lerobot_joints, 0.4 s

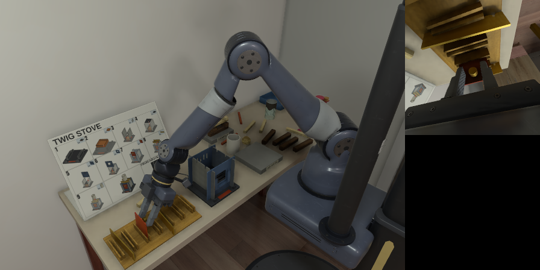R joints -50 54 86 55 24 -87, 362 477 63, 0 52 -85, -100 1 0, 31. Torso joints 540. Base. Camera -210 749 748, 63 -56 -54, -66 -75 -1
{"j1.pos": -50.1, "j2.pos": 54.2, "j3.pos": 86.1, "j4.pos": 54.6, "j5.pos": 24.0, "j6.pos": -87.2, "grip.pos": 29, "t1.pos": 539.8, "forward.pos": 0.0, "left.pos": 0.0, "turn_left.pos": 0.0}

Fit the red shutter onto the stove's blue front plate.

{"j1.pos": -50.0, "j2.pos": 54.2, "j3.pos": 85.9, "j4.pos": 54.2, "j5.pos": 24.5, "j6.pos": -87.3, "grip.pos": 0, "t1.pos": 539.7, "forward.pos": 0.0, "left.pos": 0.0, "turn_left.pos": 0.0}
